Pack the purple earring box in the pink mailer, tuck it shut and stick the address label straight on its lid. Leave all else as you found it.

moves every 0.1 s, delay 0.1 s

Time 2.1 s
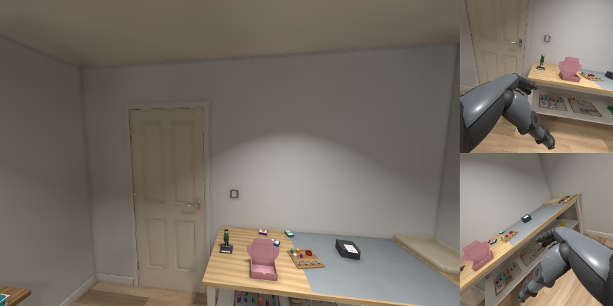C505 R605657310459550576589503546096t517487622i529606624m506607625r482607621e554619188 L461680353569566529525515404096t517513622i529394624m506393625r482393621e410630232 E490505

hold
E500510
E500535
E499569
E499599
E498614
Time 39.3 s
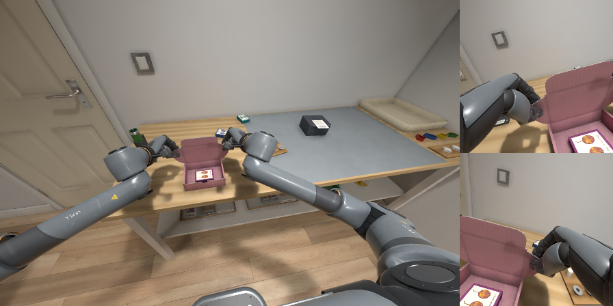C543 R494598368454585526501470596000t517539623i524553625m506554624r487548621e591594290 L447599360536585540532529410000t517461623i524447624m506448625r487452621e379578250 E490543

R500506491493520508500e482517495 L503504492497480490500e511518504
R500506492493519509500e480517495 L503504493496481489500e512517506
R499506492492519510500e480517495 L504505493495482487500
R499506493492518511500 L504505494494483485500
R498506494492517511500 L503505495494484485500
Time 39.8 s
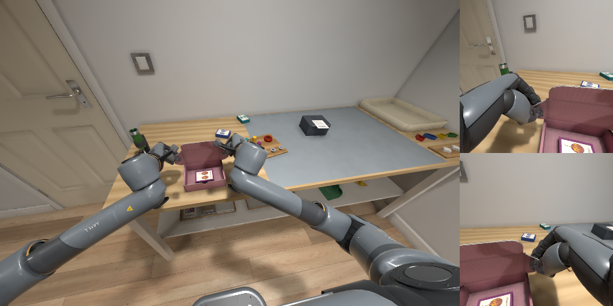C543 R494600363450580534539485591000t516539623i524552625m506554624r487548621e582604286 L448600355537580547566513426000t516462623i524448624m506447625r487452621e385589251 E490543

R498506495492516511500 L503505496494485485500
R498506495491516512500 L504505496494486484500t503486495i500505498m500506497
R497506496491515511500t503513495i500495498m500495498 L504505497494487483500
R496506496491515510500 L504505498493488482500
R496506497491515510500 L504505498493488481500e512512501
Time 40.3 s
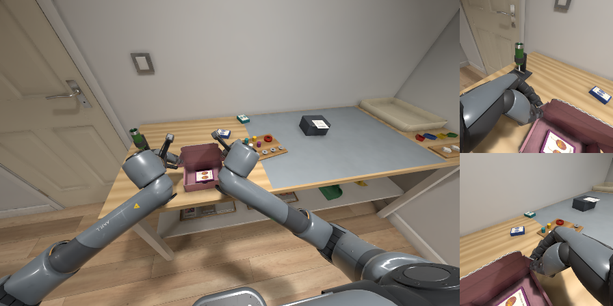C543 R494601360445574539564508576000t516538624i524551624m506554624r487548621e570611283 L450601353546573551583484447000t516463623i524448624m506446625r487452621e392597253 E490543

R496505497492515510500e479506498 L504506498493489481500
R495505497492515510500e479505498 L505506499493490480500t504484496i500504499
R494505497492515511500e477505496 L506507499494490479500
R494506497493516511500e477506494 L506508498497491479500
R494508496496517510500e479506492 L507510497499492478500t506478494i500503499
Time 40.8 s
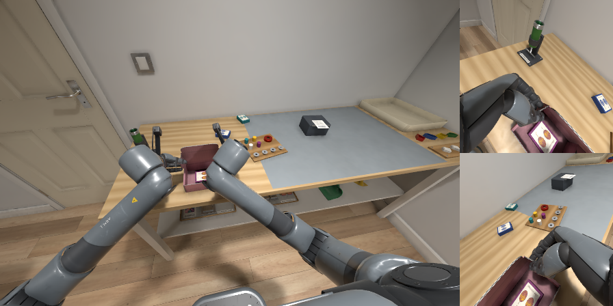C543 R492602358443569545579531552000t516537624i524551624m506555624r487548621e559614282 L452602352557560556582452468009t515470625i524448624m506442626r487452621e399604253 E490543

R494510493501514506500e489506490 L506512495504497482500
R496514490509509498500t505516495i500497498 L505516492510504490500
R497516489514507492500 L504517491512508498500t507474493i500502499
R498515491514507488500e503504490 L503515492510509504500
R498511495510506489500e495504491 L502511495506508505500
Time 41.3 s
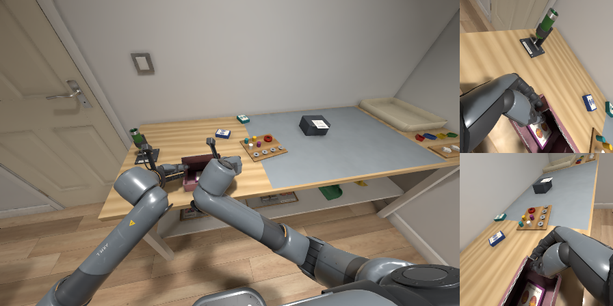C543 R491606354456561566589524538000t516538623i524552624m506555625r487548621e556617277 L453607348564543564575445462014t515473626i524446625m506440627r487452621e401610238 E490543

R498506499505503494500e495502495
R499503501501500498500
hold
hold
Lt502487497i500503499m500507497
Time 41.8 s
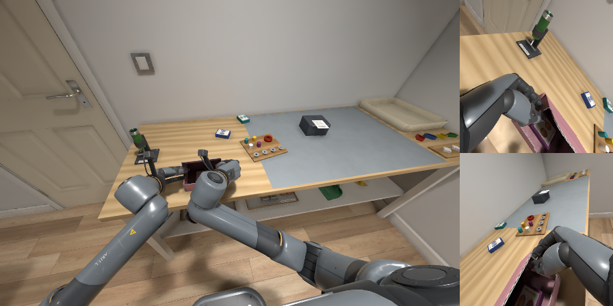C543 R492608353464559572592514536000t517539623i524552624m506554625r487548621e555618274 L453608347564543563575451457013t517472626i524445625m506440627r487452621e400610234 E490543

Lt500499500i500501500m500501500
Rt504513496i500495499m500494497 Lt500501500i500499500m500499500r500499500
Lt500501500i500498500m500498500r500498500
Lt501501500i500497500m500497500r500497500
R499501501 Lt501502499i500496500m500496500r500496500
Lt501504498i501489500m500493499r499486501
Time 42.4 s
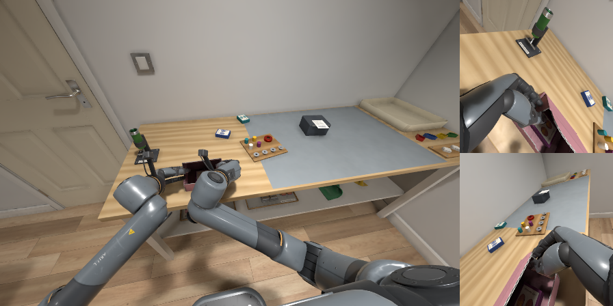C543 R492608353464559572592514536000t517539623i524553625m506555625r487548621e555618274 L454609347566543562574449456018t517475626i524443625m506438627r487450621e400610233 E490543

Lt500502498i501485499m500493498r499484500
Lt500499499
Li500497500m500499499r500496499
L500497496t500497500i500502501r499494501
L501491488r499494501
